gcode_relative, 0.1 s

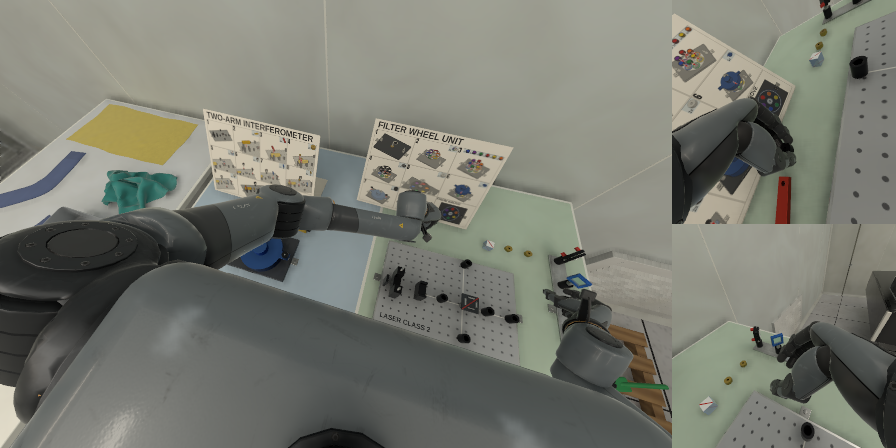R 379 -493 162, 63 11 -77, 16 -99 0, 29, tips 17 24 124, 26 69 125, 6 70 124, -13 41 67. L 541 -167 50, 0 0 -100, -70 72 0, 12, tips 17 -30 124, 24 -58 125, 6 -59 125, -13 -40 61. Base. Head 17 62. Camera 112 17 748, 45 14 -88, 29 -96 0

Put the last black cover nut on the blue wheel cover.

T1 G91 G1 X0.0 Y0.0 Z0.0 A0.0 B0.0 C0.0 S29.0
T2 G91 G1 X-3.8 Y18.8 Z11.2 A0.0 B-0.1 C3.1 S0.0
T2 M100 (thumb) 0.0 -1.9 -0.9
T2 M100 (index) -1.0 0.9 0.1
T2 M100 (middle) 0.0 1.0 -1.0
